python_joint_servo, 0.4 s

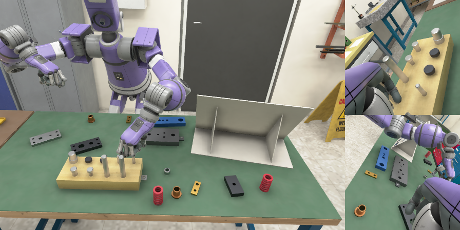R joints 111 44 -49 106 106 -90 -21, 460 -100 197, 0 0 -100, 9 100 0, 26, tips 16 18 107, 16 75 108, 6 43 75, -10 40 66. L joints 95 41 -32 69 69 -82 -23, 655 293 86, 0 0 -100, -82 57 0, 15, tips 17 -26 107, 17 -68 108, 6 -44 75, -10 -40 66. Torso joints 352. Base. Camera 1212 513 632, -83 -13 -55, -18 98 3
right.servo_j([1.937, 0.770, -0.854, 1.843, 1.857, -1.574, -0.370])
right.gripper.move(0.026)
right.move_thumb(0.016, 0.018, 0.107)
right.move_index(0.016, 0.075, 0.108)
right.move_middle(0.006, 0.043, 0.075)
right.move_ring(-0.010, 0.040, 0.066)
left.servo_j([1.665, 0.713, -0.562, 1.205, 1.207, -1.435, -0.401])
left.gripper.move(0.015)
left.move_thumb(0.017, -0.026, 0.107)
left.move_index(0.017, -0.068, 0.108)
left.move_middle(0.006, -0.044, 0.075)
left.move_ring(-0.010, -0.040, 0.066)
torso.move(0.352)
base.move(0.000, 0.000, 0.000)

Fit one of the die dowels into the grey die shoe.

right.move_middle(0.006, 0.044, 0.075)
left.servo_j([1.618, 0.709, -0.560, 1.195, 1.202, -1.391, -0.431])
left.gripper.move(0.008)
left.move_thumb(0.017, -0.030, 0.106)
left.move_index(0.018, -0.060, 0.108)
left.move_ring(-0.010, -0.040, 0.067)
